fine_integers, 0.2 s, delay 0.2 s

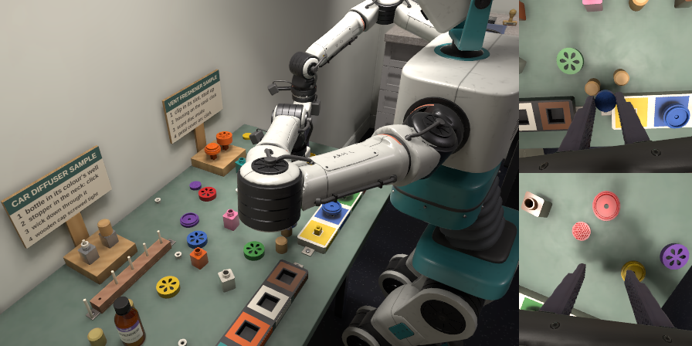R 444 -17 875, 0 0 -100, 40 -92 0, 64. L 300 271 886, 0 1 -100, 19 -98 -1, 33. Base. Camera -109 881 1538, 51 -64 -58, -80 -60 -5
44377,-1658,87502,30763,6336,-47,6385,29961,27114,88558,-31147,-2974,2,3327,0,0,0

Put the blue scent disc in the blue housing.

51753,2646,86423,30193,8502,65,6385,27499,17505,88455,-31264,-2983,30,2743,6,12,1
